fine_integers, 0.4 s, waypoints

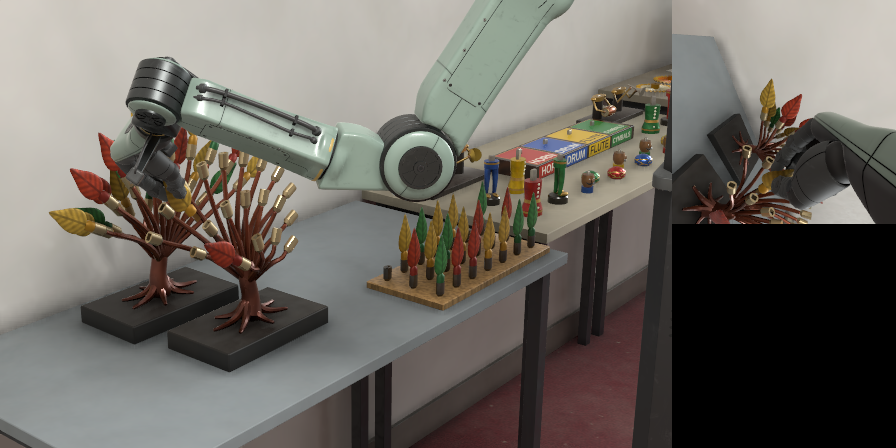R 625 156 292, -8 -64 -76, 99 -17 3, 0, tips 20 45 148, 31 65 149, 8 63 149, -14 52 67. Camera -334 1429 780, 45 -83 -33, -88 -47 -1
62495,15638,29214,19791,16527,-6951,0,1983,4519,14822,3097,6517,14938,824,6322,14927,-1407,5174,6697

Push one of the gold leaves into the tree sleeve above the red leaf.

62156,15000,28614,19148,17065,-7255,0,2011,5193,14628,2975,6100,14837,773,5972,14764,-1361,5105,6787
